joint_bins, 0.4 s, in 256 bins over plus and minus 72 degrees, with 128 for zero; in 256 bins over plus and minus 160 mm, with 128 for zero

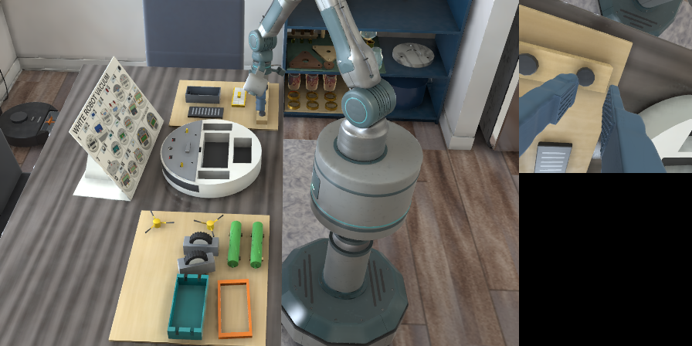R joints 45 31 120 13 38 -55, 341 -276 834, 1 21 -98, 2 98 21, 32. Torso joints 129. Base. Camera 338 1475 2103, 0 -74 -67, -100 -2 2

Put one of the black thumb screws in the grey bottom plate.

130 130 128 129 127 126 90 128 128 128 128
